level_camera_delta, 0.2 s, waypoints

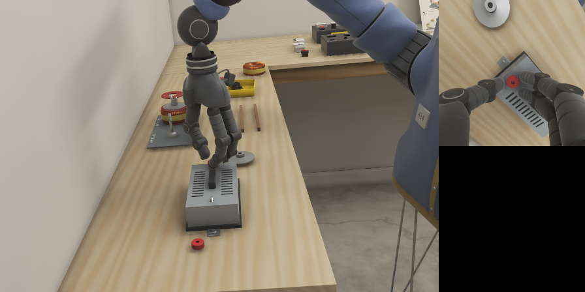R -53 413 911, 0 100 0, 69 0 -72, 23, tips 0 -23 176, 15 22 178, -15 22 178. Camera 494, -4 40 92, 100 9 0

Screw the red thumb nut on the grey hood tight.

R499500500500450500501t500500500i500501500m500500500
